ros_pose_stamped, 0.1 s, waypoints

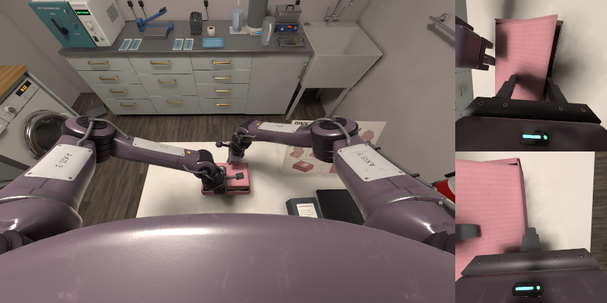R 500 -6 64, 0 26 -97, 100 1 0, 0. L 378 15 102, 28 -16 -95, -96 -5 -28, 63. Base. Head 0 60. Camera 123 0 827, 50 0 -87, 0 -100 0
right_pose: {position: {x: 0.4996, y: -0.0063, z: 0.0639}, orientation: {x: -0.697, y: -0.705, z: -0.093, w: 0.093}}
right_gripper: {position: 0.0000}
left_pose: {position: {x: 0.3779, y: 0.0149, z: 0.1016}, orientation: {x: -0.707, y: 0.687, z: -0.160, w: 0.041}}
left_gripper: {position: 0.0627}
base: {forward: 0.0000, left: 0.0000, turn_left: 0.000}
head: {pan: 0.001, tilt: 1.046}

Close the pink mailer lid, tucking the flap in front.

right_pose: {position: {x: 0.4991, y: -0.0067, z: 0.0637}, orientation: {x: -0.697, y: -0.705, z: -0.092, w: 0.094}}
left_pose: {position: {x: 0.3749, y: 0.0137, z: 0.0958}, orientation: {x: -0.709, y: 0.698, z: -0.094, w: -0.030}}
left_gripper: {position: 0.0613}
base: {forward: 0.0005, left: 0.0002, turn_left: 0.000}
head: {pan: 0.007, tilt: 1.039}
